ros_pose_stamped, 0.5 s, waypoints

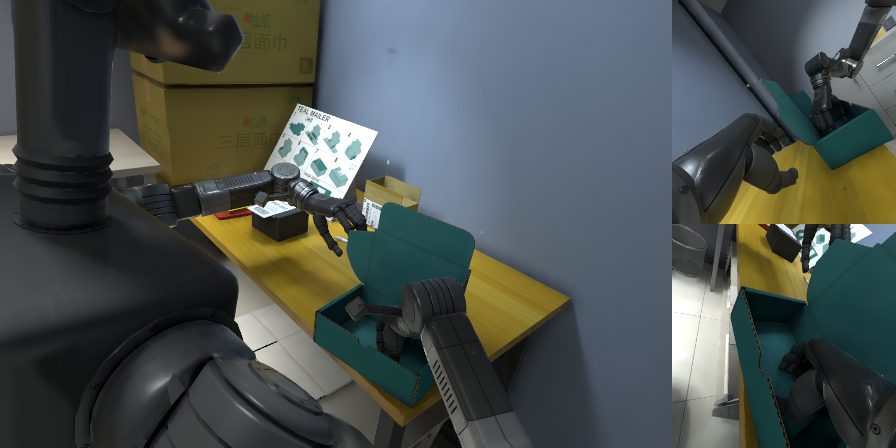R 481 -84 17, 0 0 -100, 69 72 0, 41, tips 15 17 124, 21 71 124, 4 74 124, -12 76 121, -27 77 109. L 587 119 116, 3 -64 -77, -4 76 -64, 35, tips 15 -22 124, 21 -72 126, 4 -72 125, -13 -72 122, -27 -74 109. Base. Camera -44 -362 549, 70 57 -43, 67 -74 10
right_pose: {position: {x: 0.4807, y: -0.0837, z: 0.0168}, orientation: {x: 0.371, y: 0.929, z: -0.002, w: 0.000}}
right_gripper: {position: 0.0407}
right_thumb: {thumb_x: 0.0149, thumb_y: 0.0172, thumb_z: 0.1239}
right_index: {index_x: 0.0210, index_y: 0.0715, index_z: 0.1244}
right_middle: {middle_x: 0.0045, middle_y: 0.0745, middle_z: 0.1245}
right_ring: {ring_x: -0.0122, ring_y: 0.0756, ring_z: 0.1212}
right_little: {little_x: -0.0270, little_y: 0.0773, little_z: 0.1090}
left_pose: {position: {x: 0.5869, y: 0.1192, z: 0.1158}, orientation: {x: -0.023, y: 0.939, z: -0.343, w: 0.009}}
left_gripper: {position: 0.0354}
left_thumb: {thumb_x: 0.0149, thumb_y: -0.0217, thumb_z: 0.1242}
left_index: {index_x: 0.0210, index_y: -0.0722, index_z: 0.1256}
left_middle: {middle_x: 0.0036, middle_y: -0.0720, middle_z: 0.1251}
left_ring: {ring_x: -0.0129, ring_y: -0.0724, ring_z: 0.1221}
left_little: {little_x: -0.0272, little_y: -0.0743, little_z: 0.1094}
base: {forward: 0.0000, left: 0.0000, turn_left: 0.000}

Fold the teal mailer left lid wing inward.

right_pose: {position: {x: 0.4794, y: -0.0848, z: 0.0021}, orientation: {x: 0.372, y: 0.928, z: -0.001, w: 0.000}}
right_gripper: {position: 0.0256}
right_thumb: {thumb_x: 0.0149, thumb_y: 0.0221, thumb_z: 0.1241}
right_index: {index_x: 0.0208, index_y: 0.0730, index_z: 0.1245}
right_middle: {middle_x: 0.0044, middle_y: 0.0742, middle_z: 0.1256}
right_little: {little_x: -0.0270, little_y: 0.0774, little_z: 0.1090}
left_pose: {position: {x: 0.5433, y: 0.1059, z: 0.1178}, orientation: {x: -0.097, y: 0.949, z: -0.298, w: 0.030}}
left_gripper: {position: 0.0357}
left_thumb: {thumb_x: 0.0149, thumb_y: -0.0209, thumb_z: 0.1243}
left_index: {index_x: 0.0211, index_y: -0.0726, index_z: 0.1256}
left_ring: {ring_x: -0.0129, ring_y: -0.0720, ring_z: 0.1221}
left_little: {little_x: -0.0273, little_y: -0.0744, little_z: 0.1094}
